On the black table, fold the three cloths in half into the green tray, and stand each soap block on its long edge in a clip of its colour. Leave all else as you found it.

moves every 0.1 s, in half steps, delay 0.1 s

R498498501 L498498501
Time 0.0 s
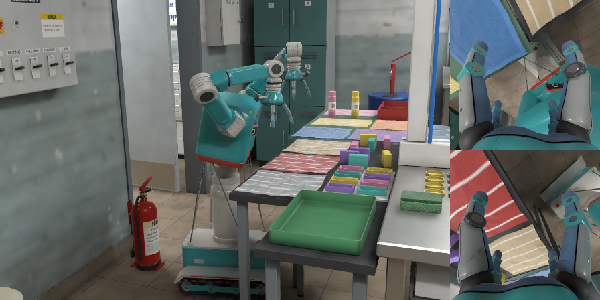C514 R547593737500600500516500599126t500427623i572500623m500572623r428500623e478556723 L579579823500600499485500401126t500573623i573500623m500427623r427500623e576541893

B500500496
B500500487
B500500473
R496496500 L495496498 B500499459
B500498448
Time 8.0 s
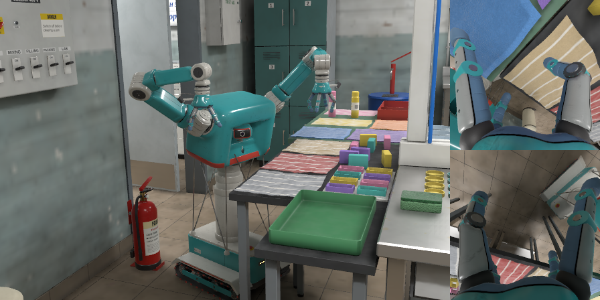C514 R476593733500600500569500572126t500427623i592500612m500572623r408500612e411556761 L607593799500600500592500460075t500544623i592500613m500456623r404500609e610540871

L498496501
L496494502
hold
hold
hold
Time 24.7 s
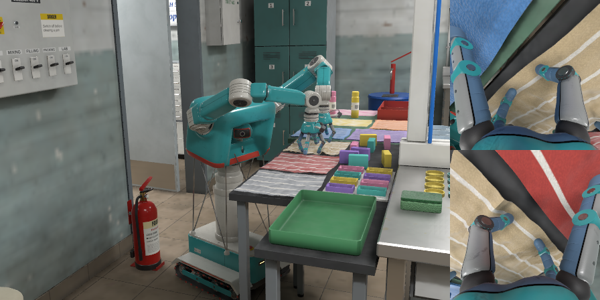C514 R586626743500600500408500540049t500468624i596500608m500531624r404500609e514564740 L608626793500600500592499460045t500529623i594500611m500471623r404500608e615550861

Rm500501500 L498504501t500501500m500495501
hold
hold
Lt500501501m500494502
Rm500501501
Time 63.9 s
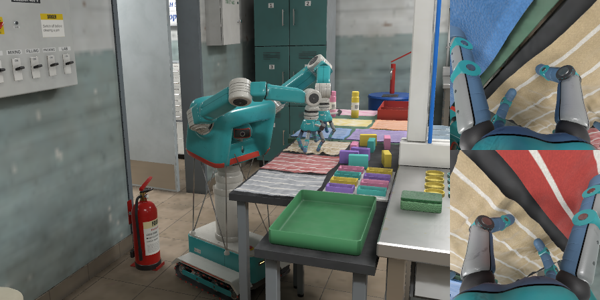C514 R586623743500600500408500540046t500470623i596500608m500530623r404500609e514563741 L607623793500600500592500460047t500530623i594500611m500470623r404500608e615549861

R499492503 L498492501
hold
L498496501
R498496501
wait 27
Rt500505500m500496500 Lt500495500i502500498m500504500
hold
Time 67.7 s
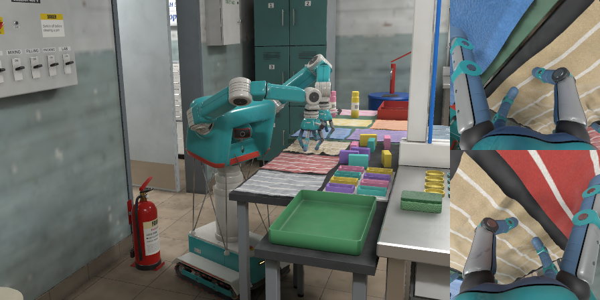C514 R586622743500600500408500540033t500478623i596500608m500525623r404500609e514562741 L607622793500600500592500460034t500523623i593500611m500476623r404500608e615549862

Rt500505500m500496500 Lt500495500m500504500
Rt500505500m500496500 Lt500495500m500504500
Rt500505500m500496500 Lt500495500m500504500
Rt500505500m500496500 Lt500495500m500504500
Rt500505500m500496500 Lt500495500m500505500
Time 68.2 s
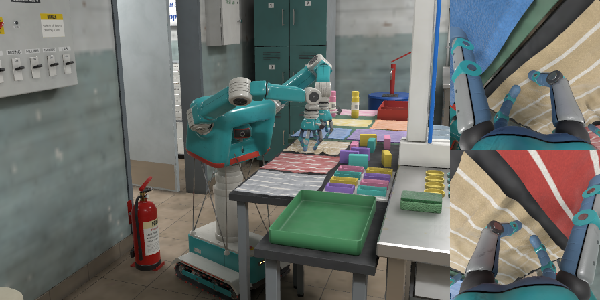C514 R586622743500600500408500540021t500485623i596500608m500519623r404500609e514562741 L607622793500600500592500460021t500515623i593500611m500481623r404500608e615549862

Rt500505500m500496500 Lt500495500m500505500
Rt500505500m500495500 Lt500495500m500505500
Rt500505500m500495500 Lt500495500m500505500
Rt500505500m500495500 Lt500495500m500505500
Rt500505500m500495500 Lt500495500m500505500
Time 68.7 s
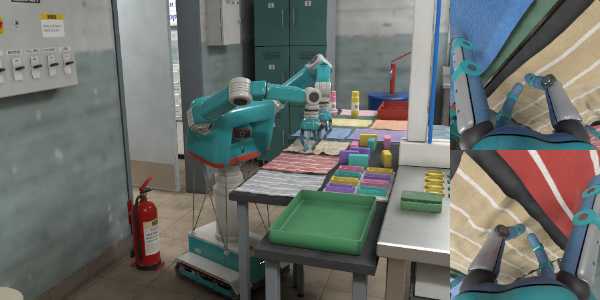C514 R586622743500600500408500540007t500492623i596500608m500513623r404500609e514562741 L607622793500600500592500460007t500508623i593500611m500487623r404500608e615549862

Rm500495500 Lm500505500
Rt500495500m500499500 Lt500505500m500500499
Lm500499500
hold
hold
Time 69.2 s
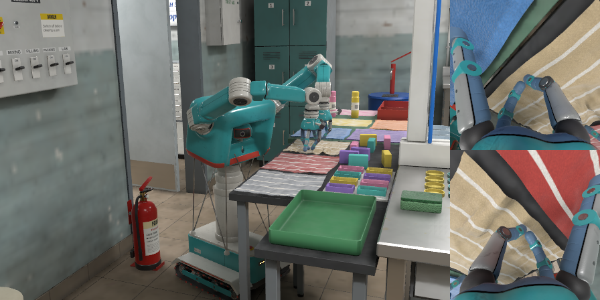C514 R586622743500600500408500540003t500493624i596500608m500509623r404500609e514562741 L607622793500600500592500460003t500507623i593500611m500491623r404500608e615549862

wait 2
Rt500497500m500503500 Lt500503500m500497500
R499498503 L499498503
hold
R498498501
Rt500497500m500503500 Lt500503500m500497500
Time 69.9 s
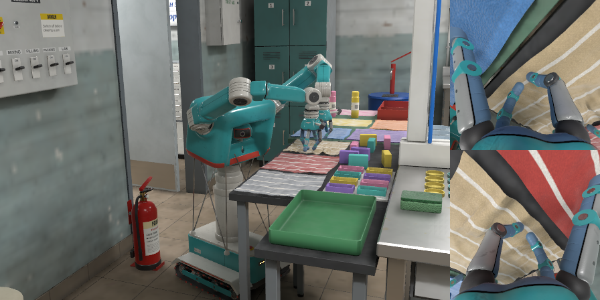C514 R586622743500600500408500540011t500488624i596500608m500512623r404500609e514562741 L607622793500600500592500460011t500513624i593500611m500488623r404500608e615549862

R496498502m500503500 L498498501m500497500
hold
hold
Rt500497500m500503500 Lt500503500m500497500
Lm500497500
hold
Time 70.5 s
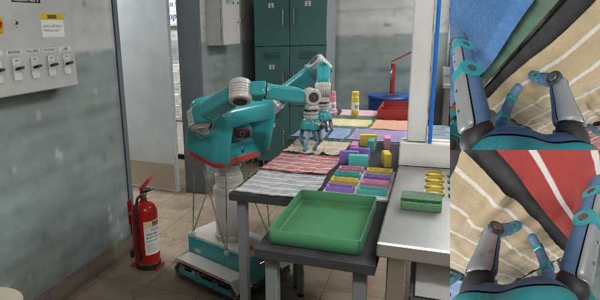C514 R586623743500600500408500540018t500484624i596500608m500516623r404500609e514562741 L607622793500600500592500460019t500516623i593500611m500484623r404500608e615549862

hold
R498498501t500497500m500503500 L498498501t500503500m500497500
Rm500503500
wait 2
Rt500497500m500503500 Lt500503500m500497500
Rm500503500 Lm500497500
R498498501
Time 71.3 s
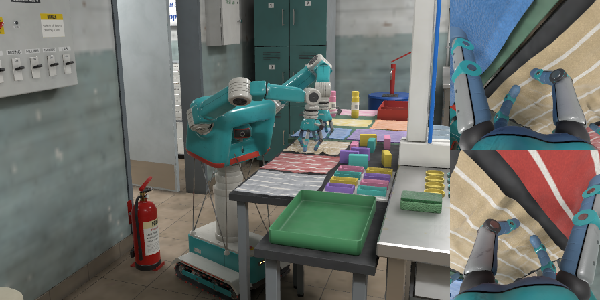C514 R586623743500600500408500540027t500479624i596500608m500520623r404500609e514562741 L607623793500600500592500460028t500521623i593500611m500480623r404500608e615549862

hold
Rt500497500m500503500 L498498501t500503500m500497500
R499498503
hold
hold
Rt500497500m500503500 Lt500502500m500497500
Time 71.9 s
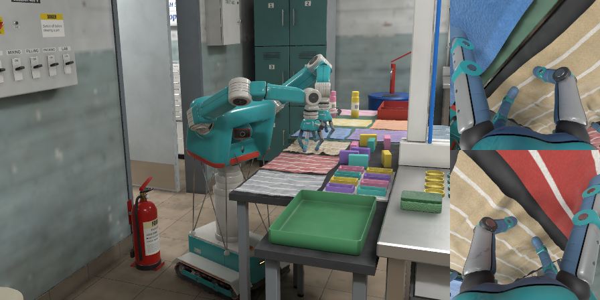C514 R586623743500600500408500540037t500474624i596500608m500525623r404500609e514562741 L607623793500600500592500460037t500526623i593500611m500475623r404500608e615549862

Rm500503500 L499498503m500497500
R498498501
hold
Rt500497500m500503500 Lt500503500m500497500
Rm500503500 L498498501m500497500
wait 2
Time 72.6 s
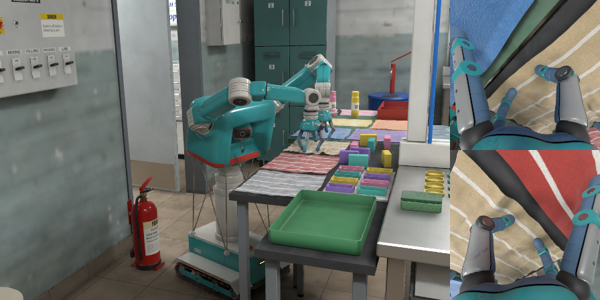C514 R586623743500600500408500540046t500470624i596500608m500529623r404500609e514562741 L607623793500600500592500460045t500529623i593500611m500471623r404500608e615549862

Rt500497500m500503500 Lt500503500m500497500
R496498502
hold
hold
Rt500498500m500503500 L500498500t500503500m500497500
hold
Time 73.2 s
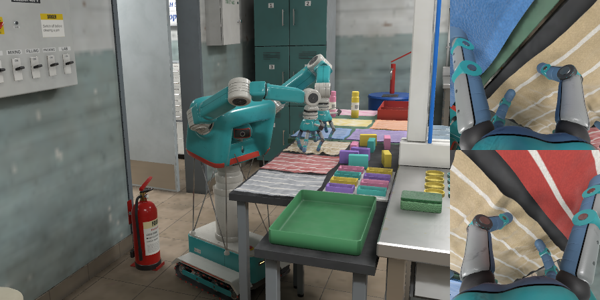C514 R585623743500600500408500540053t500466624i596500608m500533623r404500609e513562740 L607623793500600500592500460052t500533624i593500611m500467623r404500608e615549862

L498498501
hold
Rt500497500m500503500 Lt500503500m500497500
R499498503m500503500
hold
hold
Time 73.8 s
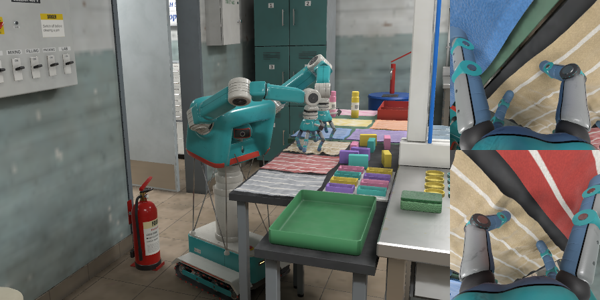C514 R585623743500600500408500540061t500463624i596500608m500537623r404500609e513562740 L607623793500600500592500460061t500538624i593500611m500463623r404500608e615549862

R498498501t500497500m500504500 Lt500503500m500496500
Rm500503500 L499498503
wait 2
Rt500497500m500503500 L498498501t500503500m500497500
R498498501
Rm500503500
hold
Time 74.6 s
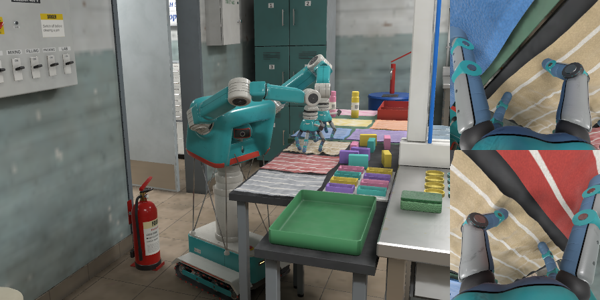C514 R585624743500600500408500540070t500458624i596500608m500542623r404500609e513562740 L607623793500600500592500460071t500542623i593500611m500458623r404500608e615549862

Rt500497500m500504500 Lt500503500m500497500
Rm500503500
L498498501
hold
R496498502t500497500m500503500 Lt500503500m500496500
hold
L500498500
hold
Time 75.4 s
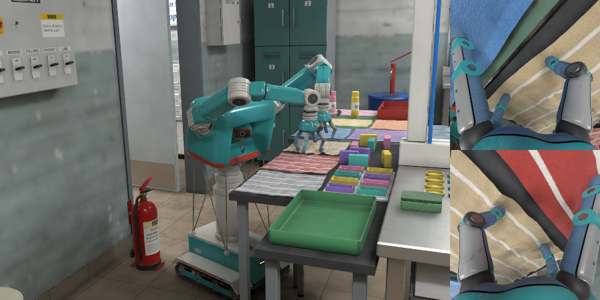C514 R585624743500600500408500540081t500453624i596500608m500547623r404500609e513562740 L607624793500600500592500460081t500547623i593500611m500453623r404500608e615549862

Rt500496500m500503500 Lt500503500m500497500
R499498503m500503500 L499498503
hold
L498498501
R498500501t500498500m500503500 L498498501t500502500m500498500
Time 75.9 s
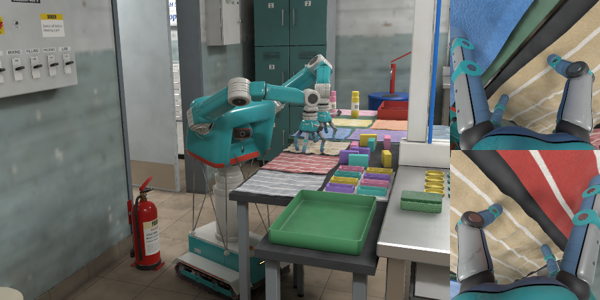C514 R585624743500600500408500540088t500449624i596500608m500550623r404500609e513562740 L607624793500600500592500460088t500551623i593500611m500449623r404500608e615549862

R498502501m500502500 L498502501
R498504501 L498504501
R498504501 L498504501
R498504501 L499504503
R498504501 L499504503
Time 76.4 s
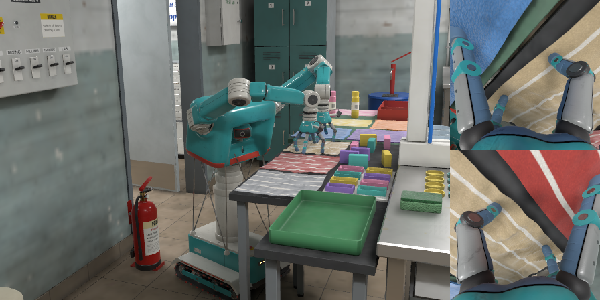C514 R585625743500600500408500539091t500447624i596500608m500552623r404500609e513563740 L607625793500600500592500460091t500552624i593500611m500448624r404500608e615550861

R499504503 L499502503
L498502501
Rm500501500
Rt500501499 Lm500499500
L498500501500500500500
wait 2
Rt500508500m500493500 Lt500492500m500507500
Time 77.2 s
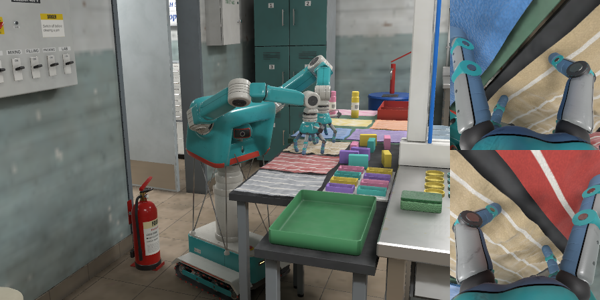C514 R585626743500600500408500539091t500448623i596500608m500552623r404500609e513563740 L607626793500600500592500460091t500553623i593500611m500448623r404500608e616550861

Rt500512500m500488500 Lt500488500m500512500
Rm500488500
R500502500t500508500m500488500 Lt500491500m500512500
Rt500509500m500488500 L501502502m500512500
Rt500511500m500499500 Lt500489500m500512500
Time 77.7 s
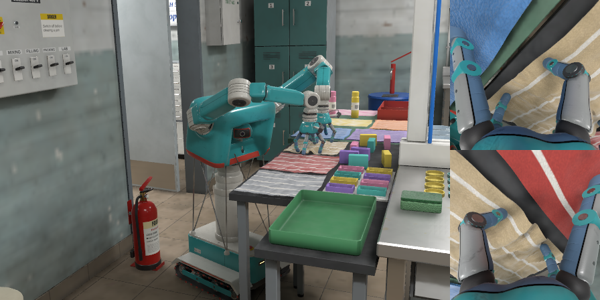C514 R585626744500600500408500539075t500458623i596500608m500547623r404500609e513563740 L607626793500600500592500460073t500543624i593500611m500456623r404500608e616550861

R500502500t500511498i499500501m500481497r501500501 Lt500495500m500502500
Rt500524492i496500503m500461487r505500504 Lt500486496i502500498m500520495r502500502
Rt500533483i494500505m500448473 Lt500473489i499500500m500539484r504500504
Rt500530484m500457475r505500504 Lt500465482i497500503m500550472r505500504
Rt500516493i495500504m500480491r505500504 L498498501t500473486i496500503m500537478r505500504
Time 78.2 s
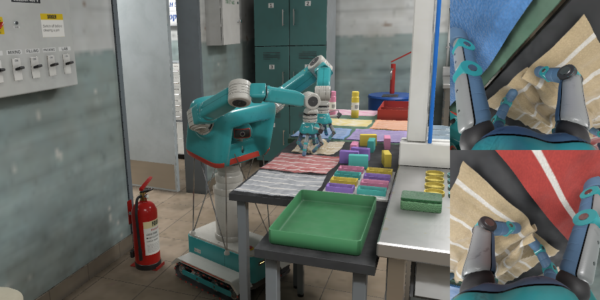C514 R585627743500600500408500539003t500489613i592500612m500506609r408500612e513564740 L607627793500600500592500460026t500521618i591500613m500482617r406500610e616550861

Rt500504503i495500504m500498506r505500504 Lt500488497i496500503m500514496r505500504
Rt500501504i494500504m500503507r506500504 Lt500499505i495500503m500497509r505500504
Rt500501503i494500504m500505507r506500504 Lt500502505i494500504m500493509r506500504
Rt500502503i495500503m500504506r506500504 Lt500501504m500494508r506500504
Ri495500503m500504505r506500503 Lt500500504i495500503m500495506r506500504
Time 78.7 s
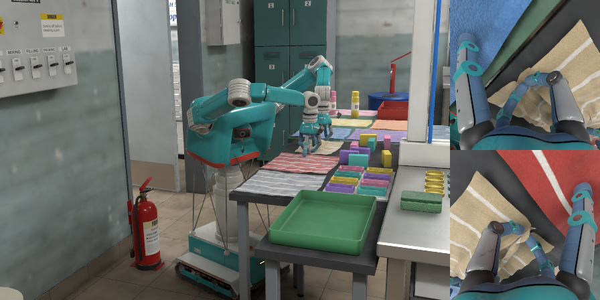C514 R585626743500600500408500540003t500490619i585500617m500506615r415500617e513563740 L607627793500600500592500460000t500510617i584500618m500496615r414500616e616550861

Rt500502502i497500501m500504505r504500502 Lt500500503i498500501m500497504r505500503
Rt500503501i499500500m500502504r501500500 Lt500499502i500500499m500500502r503500502
Rt500502501i501500499m500503504r497500498 Lt500499502i502500499m500501502r499500499
Rt500501500i505500497m500504504r495500497 Lt500500502i502500498m500500502
R497502499500500500500i506500496r493500496 Li504500497m500499502r496500497
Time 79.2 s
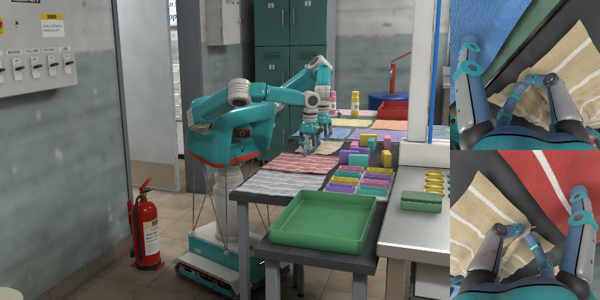C514 R585626744500600500408500540002t500491623i582500619m500506619r418500619e513563740 L607626793500600500592500460002t500508621i583500618m500492621r418500619e616550861

Ri507500496m500505504r493500496 Li505500497r494500496
Ri506500496m500506504r494500496 Li506500496r494500496
Ri505500497r495500497 Li505500496m500499500r494500496
Rt500501500i503500497r496500497 Lt500504502m500497501
Ri503500498 Lt500514503i504500497m500488502r495500497
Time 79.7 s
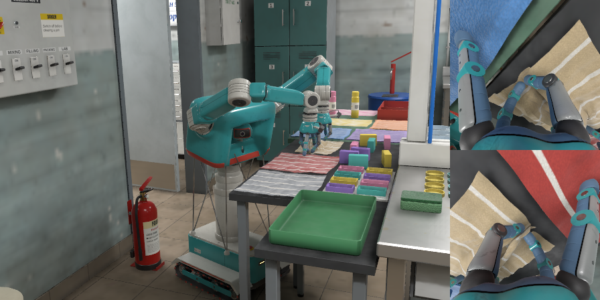C514 R585626744500600500408500540002t500490623i591500613m500506619r409500613e513563740 L607626793500600500592500460002t500507621i588500616m500491622r411500614e616550861

Ri503500498r498500498 Lt500525503m500477502r495500496
Lt500528502m500474501r495500496
Lt500527502i503500497m500476500
Rr499500499 Lt500523501i503500497m500480499r497500497
Rr499500499 Lt500514500i503500497m500484499
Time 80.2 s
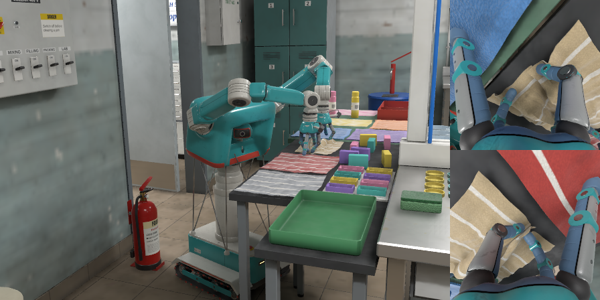C514 R585626744500600500408500540002t500490623i593500612m500506620r407500611e513563740 L607626793500600500592500460051t500534623i591500613m500469622r405500610e616550861

Li507500494m500487499
Li506500495m500495500
Lt500486497i503500497m500521496r499500499
Lt500472492i498500501m500541486r501500501
Lt500463485i495500504m500549475r504500503
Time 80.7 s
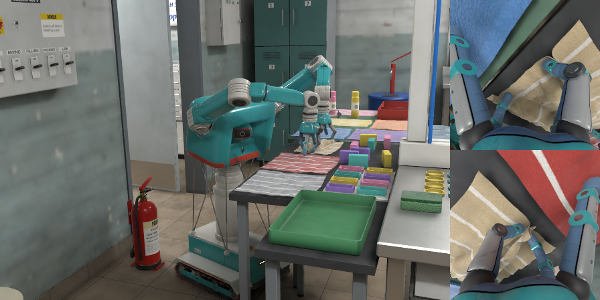C514 R585626743500600500408500540006t500491623i593500612m500511622r406500610e513563740 L607626793500600500592500460058t500537622i595500610m500466621r407500611e616550861

Lt500473488i495500504m500534481r505500504
Lt500519507i504500497m500473511r496500496
hold
Lt500530510r494500495
Lt500513502
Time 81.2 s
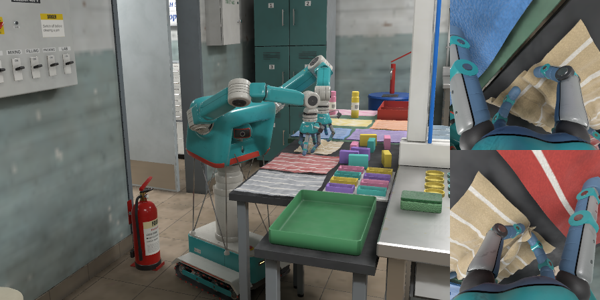C514 R585626743500600500408500540006t500491623i593500612m500511622r406500610e513563740 L607626793500600500592500460041t500529621i595500610m500474621r406500610e616550861

Lt500508501m500491501
Lt500506500m500494501
Lt500506500m500494501
hold
Lt500502500
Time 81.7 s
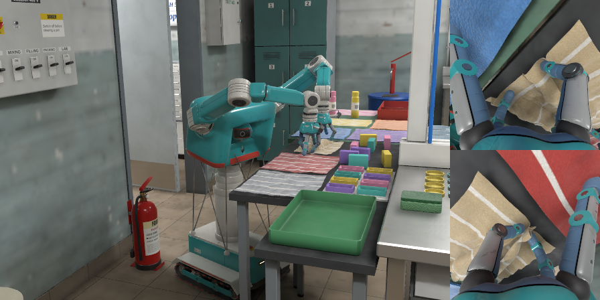C514 R585626743500600500408500540007t500491623i593500612m500511622r406500610e513563740 L607626793500600500592500460061t500539623i596500609m500465622r404500609e616550861

Lm500494502
Lt500499500
Lm500493501
Lt500498501
Lt500498501
Lt500497501m500493502
Lt500497500m500493502
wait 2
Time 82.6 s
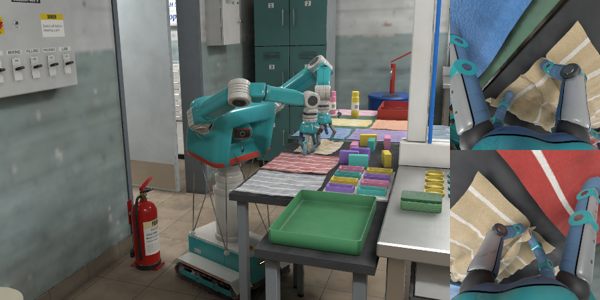C514 R585626743500600500408500540007t500491623i593500612m500511622r406500610e513563740 L607626793500600500592500460061t500538623i596500609m500463623r404500609e616550861

Lt500498500m500494501
hold
hold
hold
hold
hold
Lt500499499
hold
hold
Lt500501500
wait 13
Lm500494500
hold
hold
hold
Lm500495501
Lt500501501
hold
hold
hold
Lm500496501
Lt500502500
Lm500497501
hold
hold
hold
Lm500497502
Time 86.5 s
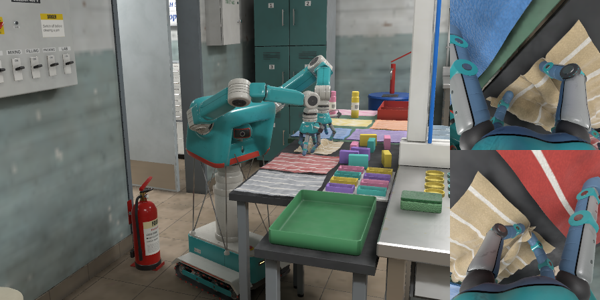C514 R585626743500600500408500540007t500491623i593500612m500511622r406500610e513563740 L607626793500600500592500460061t500537623i596500609m500463623r404500609e616550861

hold
hold
Lm500497501
Lt500499500
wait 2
Lt500503500m500494500
L499500503
Lm500493500
L498498501
Lm500494500
L498498501
hold
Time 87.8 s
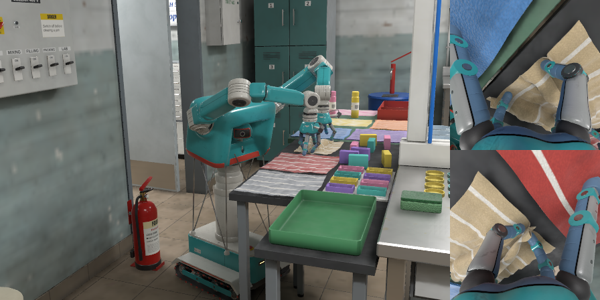C514 R585626743500600500408500540007t500491623i593500612m500511622r406500610e513563740 L607626793500600500592500460067t500540623i596500609m500459623r404500609e616550861

hold
Lt500497500m500503500
Lt500493499i497500502m500510499r503500502
Li495500505r505500505
Lt500494499m500510499r505500504
Lt500494499i495500504m500508499r505500504
